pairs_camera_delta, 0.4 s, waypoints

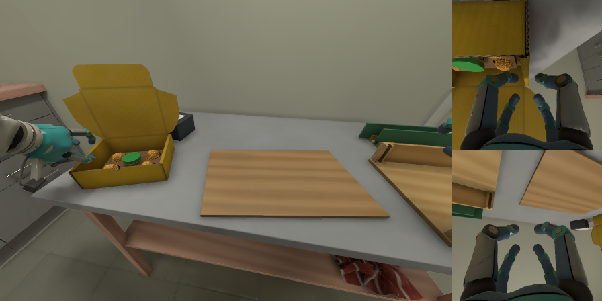R 398 -22 257, -24 10 97, -81 -57 -14, 38, tips 0 -26 123, 25 0 123, 0 26 123, -26 0 123. L -389 -4 408, -10 14 98, -64 75 -17, 40, tips 0 27 123, 27 0 123, 0 -26 123, -27 0 123. Base. Head 17 35. Camera 320, 0 -81 -58

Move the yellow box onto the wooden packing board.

R: position x=+0 y=+0 z=+0 grip=+1 thumb thumb_x=+0 thumb_y=+0 thumb_z=+0 index index_x=-1 index_y=+0 index_z=-1 middle middle_x=+0 middle_y=+0 middle_z=+0 ring ring_x=+0 ring_y=+0 ring_z=-1 | L: position x=-2 y=+23 z=+26 rotation rx=+0.0 ry=+0.0 rz=+0.1 grip=-14 thumb thumb_x=+0 thumb_y=-7 thumb_z=+0 index index_x=-6 index_y=+0 index_z=+0 middle middle_x=+0 middle_y=+8 middle_z=+0 ring ring_x=+8 ring_y=+0 ring_z=+0 | base forward=+0 left=+0 turn_left=+0.0
